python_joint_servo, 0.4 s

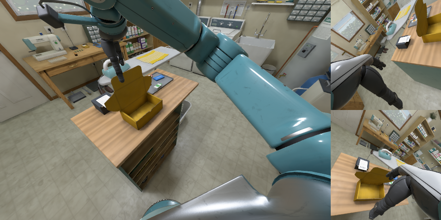R joints 101 8 -60 91 57 -112 68, 503 -6 389, 0 0 -100, 100 0 0, 96, tips 15 -12 123, 21 106 124, 4 106 125. L joints 23 75 10 127 73 -90 34, 409 387 286, 0 0 -100, -100 0 0, 96, tips 15 12 123, 21 -106 124, 4 -106 125. Torso joints 349. Base. Head -20 46. Camera 130 -28 556, 65 -24 -72, -34 -94 0
right.servo_j([1.763, 0.138, -1.053, 1.582, 0.988, -1.946, 1.185])
right.gripper.move(0.096)
right.move_thumb(0.015, -0.012, 0.123)
right.move_index(0.021, 0.106, 0.124)
right.move_middle(0.004, 0.106, 0.125)
left.servo_j([0.401, 1.313, 0.168, 2.222, 1.270, -1.575, 0.586])
left.gripper.move(0.096)
left.move_thumb(0.015, 0.012, 0.123)
left.move_index(0.021, -0.106, 0.124)
left.move_middle(0.004, -0.106, 0.125)
torso.move(0.349)
base.move(0.000, 0.000, 0.000)
head.move(-0.349, 0.803)

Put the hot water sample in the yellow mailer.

right.servo_j([1.763, 0.138, -1.053, 1.583, 0.988, -1.946, 1.186])
left.servo_j([0.400, 1.314, 0.169, 2.221, 1.271, -1.576, 0.585])
base.move(0.014, -0.056, 0.091)
